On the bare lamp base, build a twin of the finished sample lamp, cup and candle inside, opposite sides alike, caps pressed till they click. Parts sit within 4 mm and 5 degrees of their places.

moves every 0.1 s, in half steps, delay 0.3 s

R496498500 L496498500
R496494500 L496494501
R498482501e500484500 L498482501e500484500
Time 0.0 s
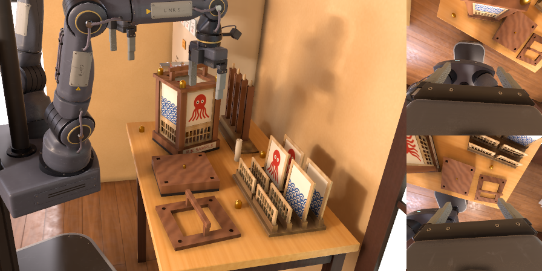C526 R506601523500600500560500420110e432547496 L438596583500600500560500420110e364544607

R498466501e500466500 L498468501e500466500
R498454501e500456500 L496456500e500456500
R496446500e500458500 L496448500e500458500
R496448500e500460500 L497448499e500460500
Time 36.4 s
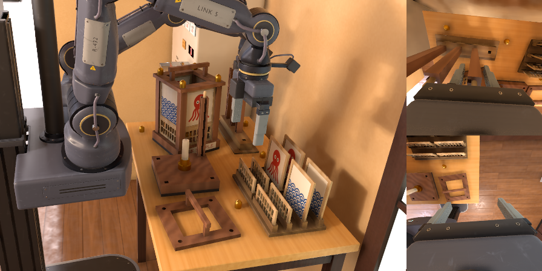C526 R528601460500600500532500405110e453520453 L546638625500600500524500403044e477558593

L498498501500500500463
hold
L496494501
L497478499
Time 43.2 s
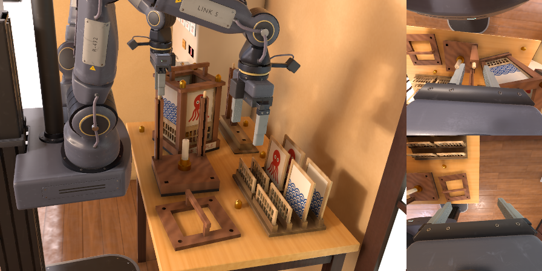C526 R528601460500600500532500405110e453520453 L471617562500600500473500596044e413518596

L551502562499430503500e531502491
L552504564497430503500e537502491
L550502560497432503500
L551502562496430501500
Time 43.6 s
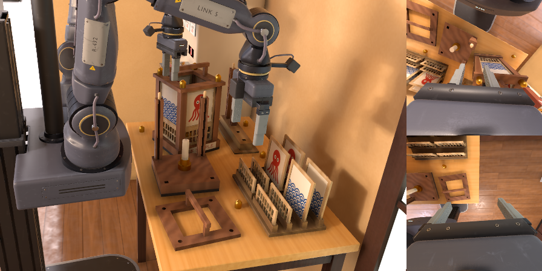C526 R528601460500600500532500405110e453520453 L480609572498600497439501579044e414518597

L553502563496430501500
L555502563496430500500
L555502563497430499500
L553502562497432499500
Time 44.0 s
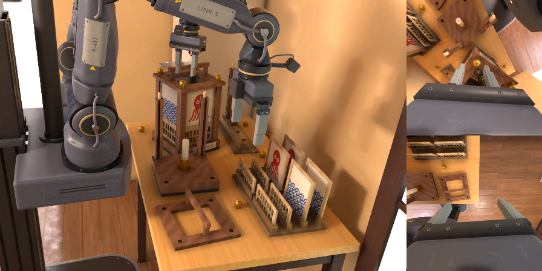C526 R528601460500600500532500405110e453520453 L494610587498600493405500530044e425519596

L553502563497430497500
L553502563497430497500
L553502563495430498500
L555502563497430497500e550522496
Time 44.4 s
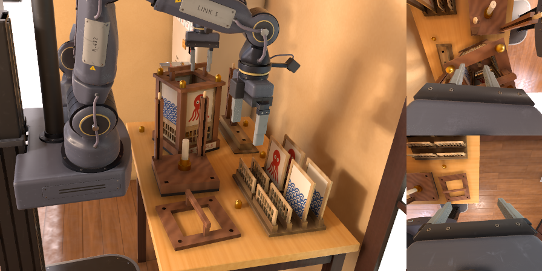C526 R528601460500600500532500405110e453520453 L505610599501600490401500483044e432522596

L556502565498430494500e549524495
L555500561498432494500
L555500567498428494500
L552502566498430494500
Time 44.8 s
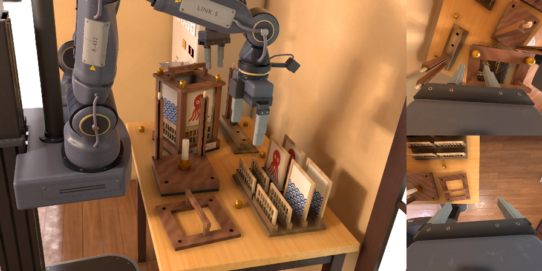C526 R528601460500600500532500405110e453520453 L518611613508599490425500434044e442526596

L552502566498430494500
L554502565500430496500
L547502557500440496500
L539504547500450496500
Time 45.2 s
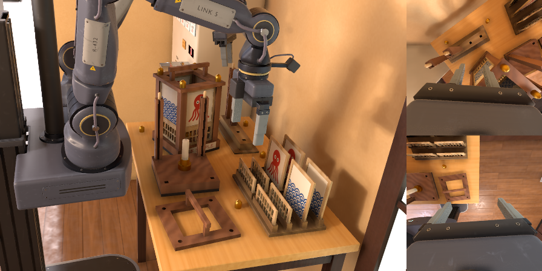C526 R528601460500600500532500405110e453520453 L530611627516599495469500405044e453533597

L523512534500464496500
L510518515501482497500
L503510507
hold
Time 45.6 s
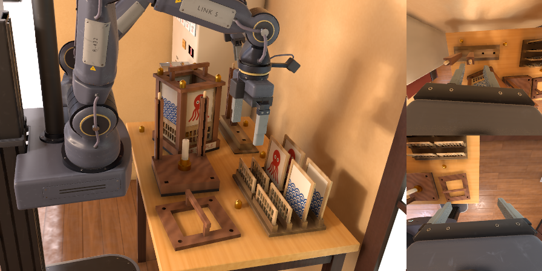C526 R528601460500600500532500405110e453520453 L541612640519598503515500401044e463542598

L497500499
hold
L497500499
L498514501
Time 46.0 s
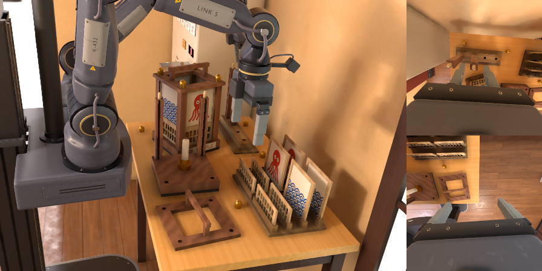C526 R528601460500600500532500405110e453520453 L543615642520598505523500403044e465545599

L498532501499498498500
L497548499
L497552499
L497552499
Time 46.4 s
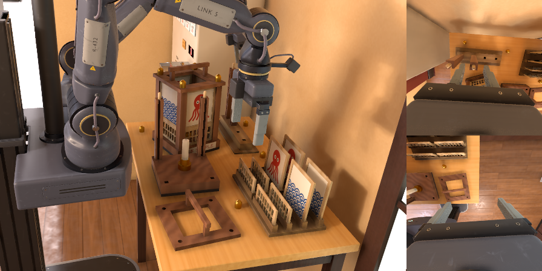C526 R528601460500600500532500405110e453520453 L543616642520598505523500403044e465545599

L498550501
L498544501e516516496
L498536501e514514497
L497528499
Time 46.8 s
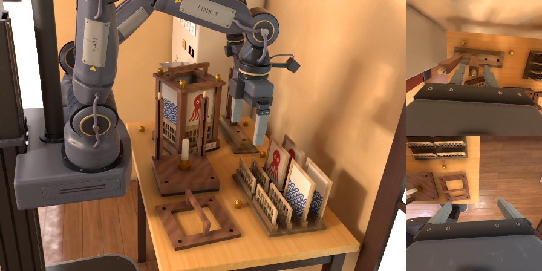C526 R528601460500600500532500405110e453520453 L543629642521598505524500403044e468548600

L496520501
hold
hold
hold
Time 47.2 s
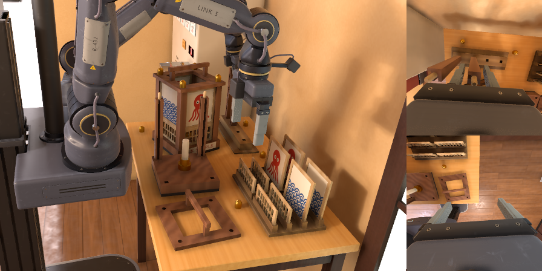C526 R528601460500600500532500405110e453519453 L543636642521598505524500403044e470550599

hold
L497500499500500500460
L497500499500500500460
L498498501500500500460
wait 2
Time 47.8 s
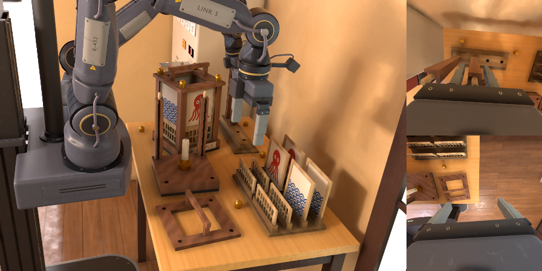C526 R528601460500600500532500405110e453519453 L543638642521598505524500403044e470550599

L497500499502500499471
hold
L498500501500500500500
L498496501
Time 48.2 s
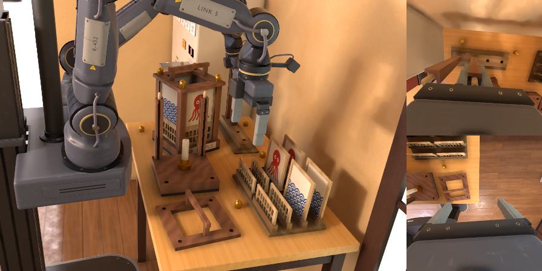C526 R528601460500600500532500405110e453519453 L543638642521598505524500403024e470550599

L498480501
L499460496
L499446485500504500500
L499444468500510500500
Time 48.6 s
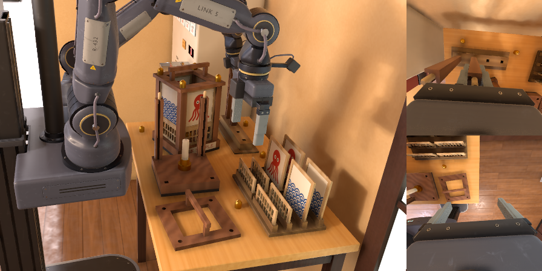C526 R528601460500600500532500405110e453519453 L543637642520598505524500403024e470550599

L503464428497520499500
L504488396500530500500
L505498381500534500500
L503498382500534500500
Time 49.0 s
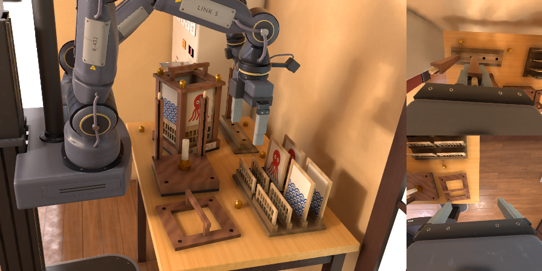C526 R528601460500600500532500405110e453519453 L543627637521598504519500402024e467546597

L502496378500536500500e491482454
L503496382500536500500e494488455
L500498380498536501500e496490461
L495498382498536501500
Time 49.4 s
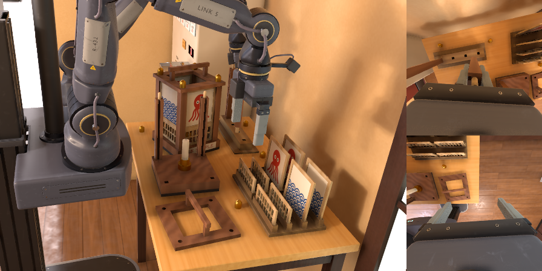C526 R528601460500600500532500405110e453519453 L544626611521598499493501400024e464539588

L483498385500536500500
L471498387500538500500
L455496391498538501500
L443496398498540501500
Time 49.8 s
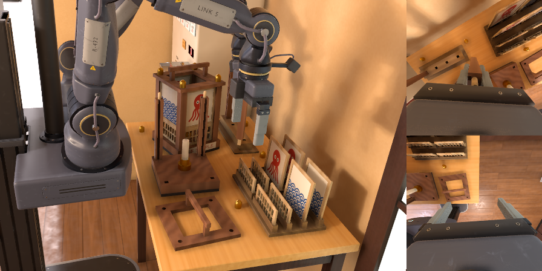C526 R528601460500600500532500405110e453520453 L544626584520598493466500406024e462536579

L428496405500540500500
L417498414500538500500
L405498422500536500500e449468489
L403498434500534500500e447470494
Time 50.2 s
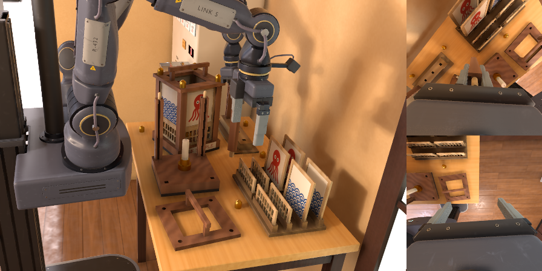C526 R528601460500600500532500405110e453520453 L531626558516598487436500423024e454529573

L397498436498536501500e449474500
L397496436498536501500
L397496436500536500500
L402498438501534502500
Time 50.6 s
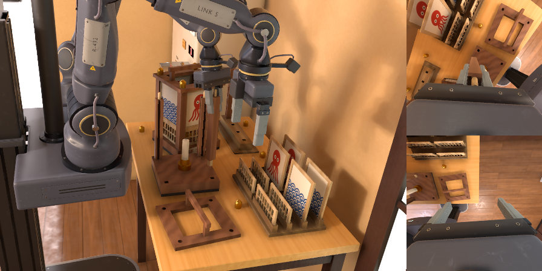C526 R528601460500600500532500405110e453520453 L513626544513598484420501440024e445524571

L411498444501530502500
L423500454500524500500
L448508470498516501500
L473514484498510501500
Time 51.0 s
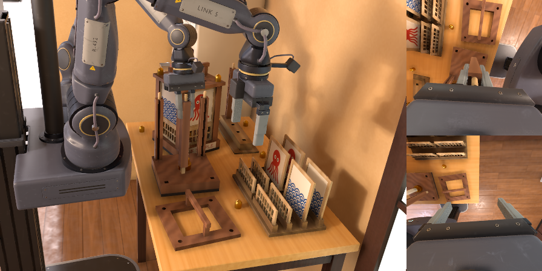C526 R528601460500600500532500405110e453520453 L491626530508598481407500464024e434519572

L490510495
hold
hold
hold
